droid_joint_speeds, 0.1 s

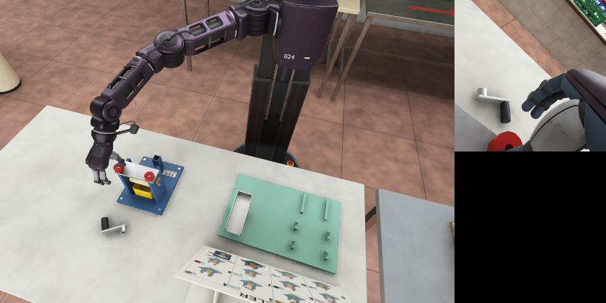R joints 83 59 -104 35 119 -40 -23, 564 -554 168, 2 -1 -100, 98 -19 2, 57, tips 30 -4 103, 19 65 105, 5 66 105, -8 34 55, -18 33 50. Torso joints 757. Base. Camera 960 -183 860, -60 -3 -80, -9 100 3

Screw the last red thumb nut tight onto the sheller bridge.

[0.54, 0.70, -0.58, 1.66, -1.01, 0.43, 1.36, 0.77, -0.020, 0.024, -0.017, 0.000, 0.000, 0.000, 0.000, 0.000, 0.000, 0.000, 0.000, 0.000, 0.000, 0.000, 0.000, 0.000, 0.005, -0.002, 0.00]
